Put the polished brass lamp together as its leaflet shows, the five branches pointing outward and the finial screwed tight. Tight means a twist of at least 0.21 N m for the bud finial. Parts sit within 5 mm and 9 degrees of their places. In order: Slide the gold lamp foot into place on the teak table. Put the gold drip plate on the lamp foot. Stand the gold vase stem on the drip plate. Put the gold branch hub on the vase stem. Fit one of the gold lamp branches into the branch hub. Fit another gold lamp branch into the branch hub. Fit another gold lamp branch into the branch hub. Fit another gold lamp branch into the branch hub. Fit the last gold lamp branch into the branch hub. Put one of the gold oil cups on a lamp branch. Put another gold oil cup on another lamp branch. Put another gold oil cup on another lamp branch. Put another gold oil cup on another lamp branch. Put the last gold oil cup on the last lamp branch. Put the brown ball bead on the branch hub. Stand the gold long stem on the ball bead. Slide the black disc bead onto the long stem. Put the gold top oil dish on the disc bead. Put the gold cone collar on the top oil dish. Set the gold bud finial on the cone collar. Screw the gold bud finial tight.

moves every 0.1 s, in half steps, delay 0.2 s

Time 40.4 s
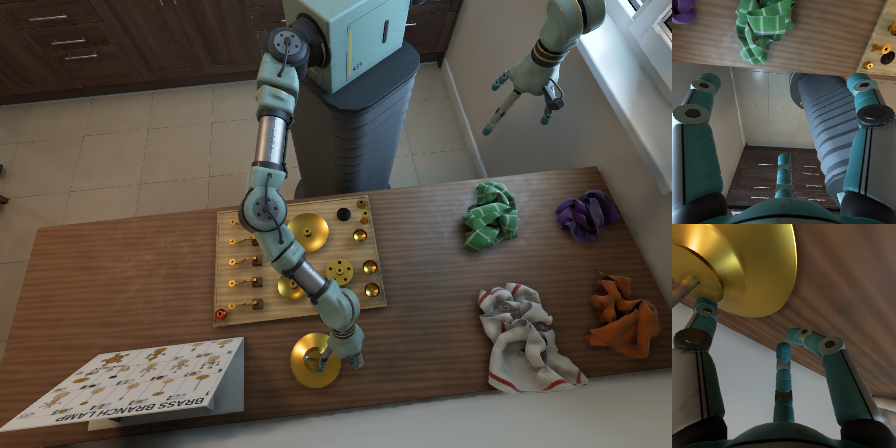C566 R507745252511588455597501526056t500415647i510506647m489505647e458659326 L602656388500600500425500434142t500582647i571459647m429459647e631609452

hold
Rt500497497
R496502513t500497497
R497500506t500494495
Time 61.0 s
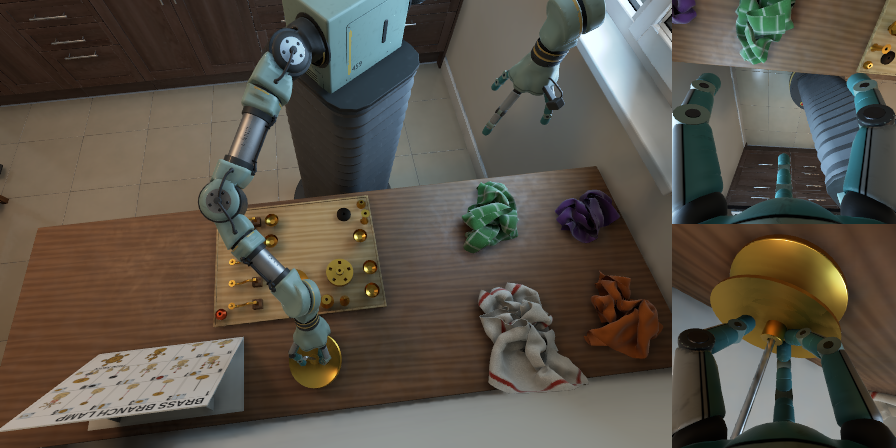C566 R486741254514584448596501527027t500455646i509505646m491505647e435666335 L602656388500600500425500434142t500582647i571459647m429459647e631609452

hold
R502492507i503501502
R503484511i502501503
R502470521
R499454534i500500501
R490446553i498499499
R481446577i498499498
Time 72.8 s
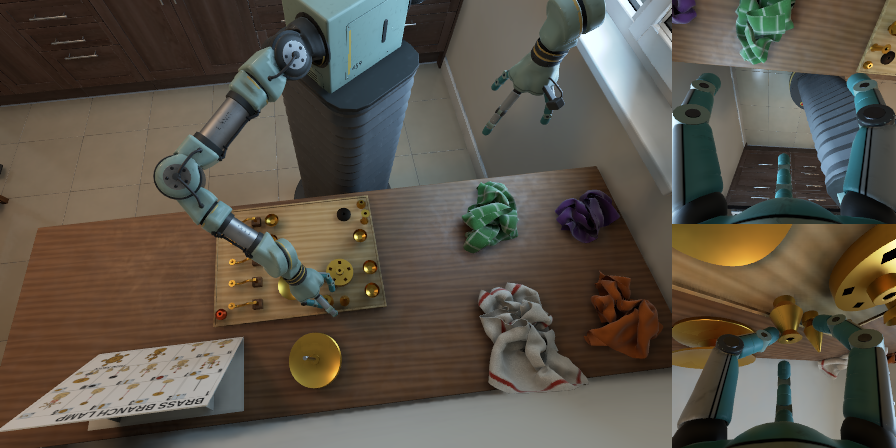C566 R490739290544585469589463526053t500485647i539523647m461522647e414654344 L602656388500600500425500434142t500582647i571459647m429459647e631609452

Rt500506499i491495500
Rt500506498i490494499
Rt500506498i490494499
Rt500504497i490494498
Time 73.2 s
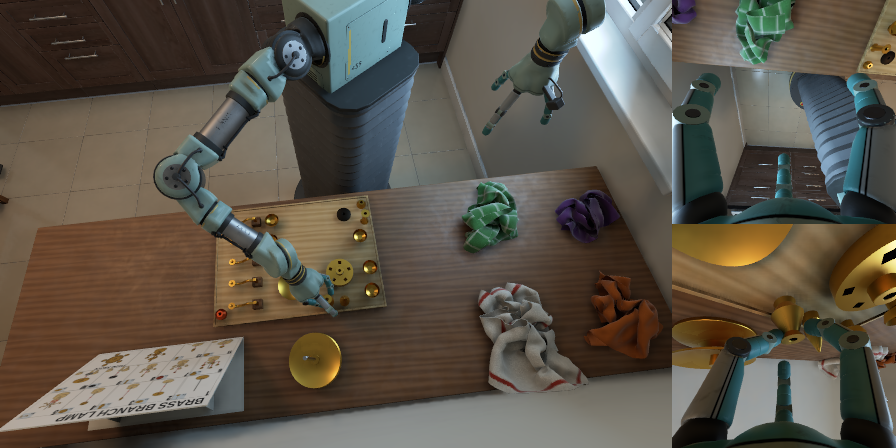C566 R490739290544585469589463526039t500493647i527516648m461522647e414654344 L602656388500600500425500434142t500582647i571459647m429459647e631609452

Rt500502497i489493497
Rt500501497
Rt500501498
hold
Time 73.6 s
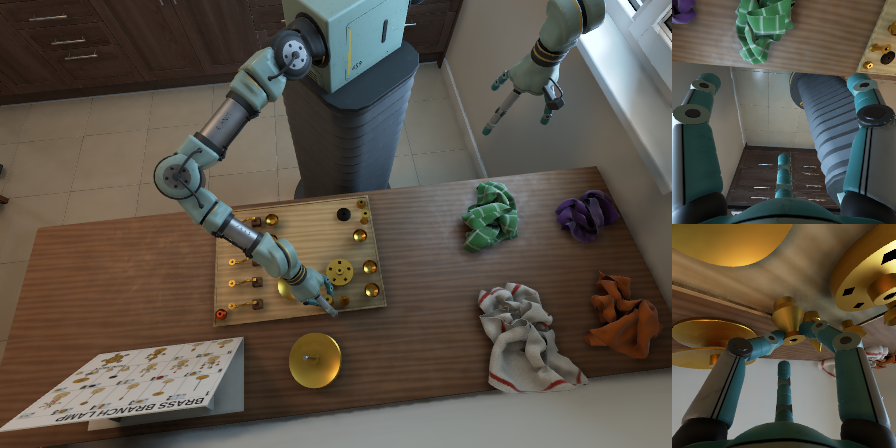C566 R490739290544585469589463526037t500492646i523514648m461522647e414654344 L602656388500600500425500434142t500582647i571459647m429459647e631609452

Rt500504499
hold
hold
R500484503
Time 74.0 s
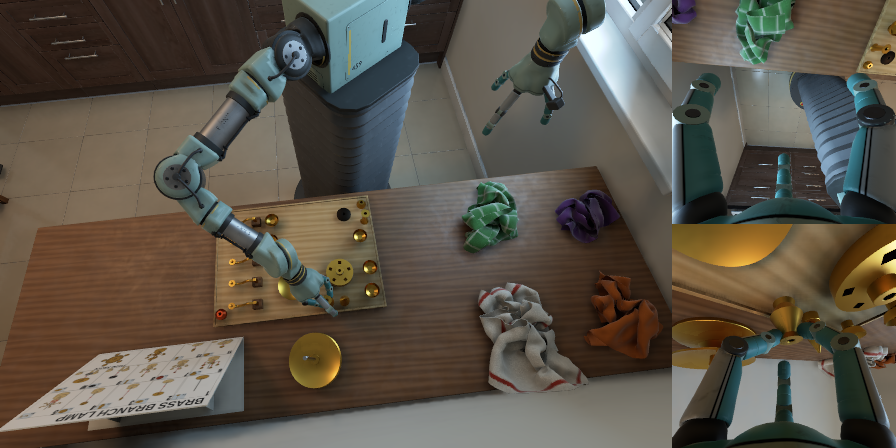C566 R490739290544585469589463526037t500490647i522513648m461522647e414654344 L602656388500600500425500434142t500582647i571459647m429459647e631609452

R500474503
R500458503500500500500
R502448504
R500442506
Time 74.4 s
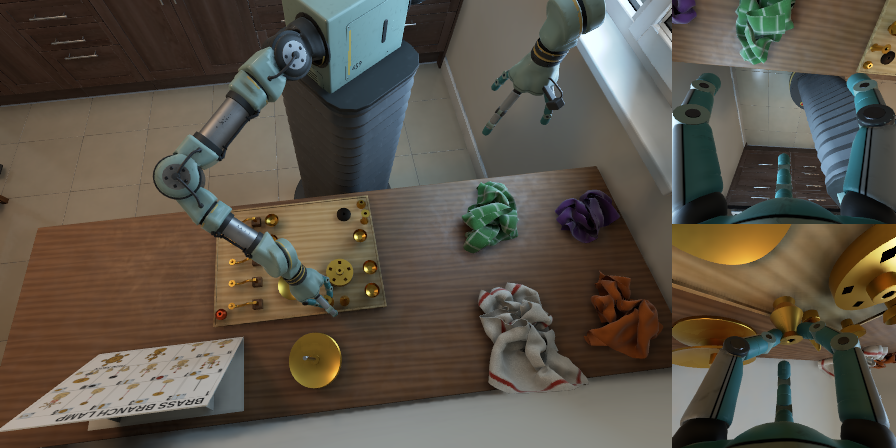C566 R490737290544585469589463526037t500490647i522513648m461522647e413653344 L602656388500600500425500434142t500582647i571459647m429459647e631609452

R500444506
R499458504
hold
hold
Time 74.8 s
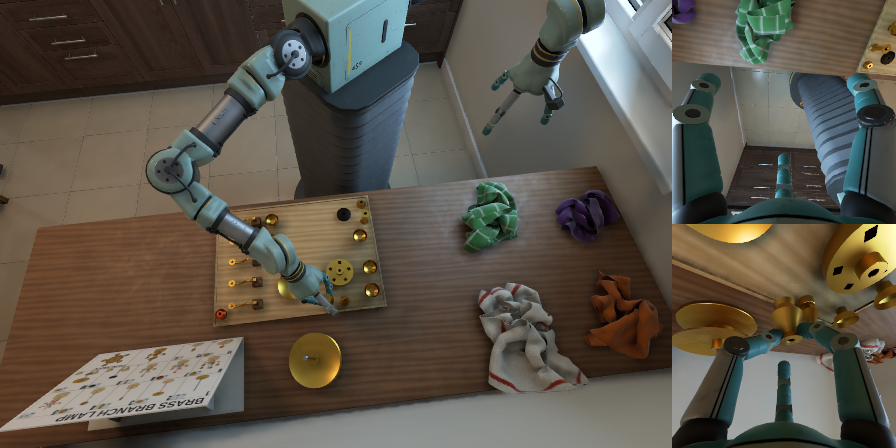C566 R490729290544585469589463526037t500490647i522513648m461522647e411649345 L602656388500600500425500434142t500582647i571459647m429459647e631609452

hold
hold
R500482503
R500468503
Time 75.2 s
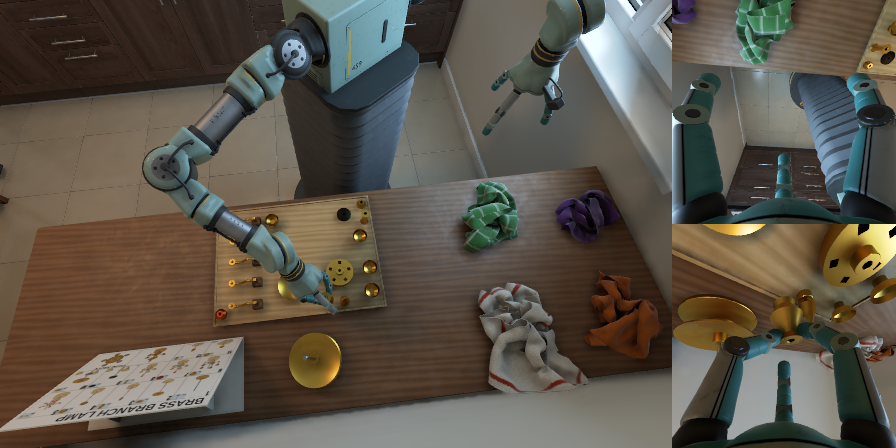C566 R490728290544585470589463526037t500490647i522513648m461522647e411649345 L602656388500600500425500434142t500582647i571459647m429459647e631609452

R500446503
R500428500
R497406494
R498388487
